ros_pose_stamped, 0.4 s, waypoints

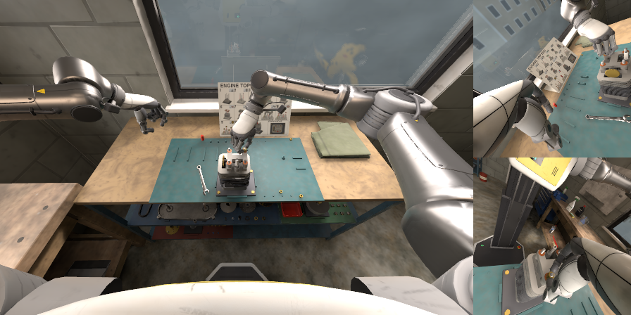R 556 -26 209, -3 2 -100, -76 65 3, 3, tips 17 36 122, 19 64 123, 7 47 79, -11 44 71. L 582 289 296, 0 0 -100, -81 58 0, 13, tips 16 -30 123, 18 -72 124, 7 -47 80, -11 -44 71. Base. Head 0 50. Camera 135 5 668, 64 0 -77, 0 -100 0
right_pose: {position: {x: 0.5561, y: -0.0259, z: 0.2089}, orientation: {x: 0.417, y: -0.909, z: -0.013, w: 0.009}}
right_gripper: {position: 0.0034}
right_thumb: {thumb_x: 0.0173, thumb_y: 0.0360, thumb_z: 0.1218}
right_index: {index_x: 0.0187, index_y: 0.0644, index_z: 0.1231}
right_middle: {middle_x: 0.0069, middle_y: 0.0468, middle_z: 0.0793}
right_ring: {ring_x: -0.0107, ring_y: 0.0436, ring_z: 0.0706}
left_pose: {position: {x: 0.5816, y: 0.2895, z: 0.2958}, orientation: {x: 0.458, y: -0.889, z: 0.000, w: 0.003}}
left_gripper: {position: 0.0134}
left_thumb: {thumb_x: 0.0162, thumb_y: -0.0296, thumb_z: 0.1226}
left_index: {index_x: 0.0179, index_y: -0.0716, index_z: 0.1240}
left_middle: {middle_x: 0.0071, middle_y: -0.0468, middle_z: 0.0796}
left_ring: {ring_x: -0.0109, ring_y: -0.0436, ring_z: 0.0712}
base: {forward: 0.0000, left: 0.0000, turn_left: 0.000}
head: {pan: -0.001, tilt: 0.873}

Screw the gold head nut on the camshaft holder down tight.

right_pose: {position: {x: 0.5559, y: -0.0300, z: 0.2090}, orientation: {x: 0.003, y: -1.000, z: -0.014, w: -0.003}}
right_gripper: {position: 0.0000}
right_thumb: {thumb_x: 0.0176, thumb_y: 0.0436, thumb_z: 0.1199}
right_index: {index_x: 0.0196, index_y: 0.0568, index_z: 0.1201}
right_middle: {middle_x: 0.0069, middle_y: 0.0466, middle_z: 0.0737}
right_ring: {ring_x: -0.0107, ring_y: 0.0436, ring_z: 0.0654}
left_pose: {position: {x: 0.5801, y: 0.2867, z: 0.2971}, orientation: {x: 0.458, y: -0.889, z: -0.001, w: 0.002}}
left_gripper: {position: 0.0129}
left_thumb: {thumb_x: 0.0163, thumb_y: -0.0295, thumb_z: 0.1226}
left_index: {index_x: 0.0179, index_y: -0.0715, index_z: 0.1239}
left_middle: {middle_x: 0.0071, middle_y: -0.0468, middle_z: 0.0797}
base: {forward: -0.0001, left: 0.0000, turn_left: 0.001}
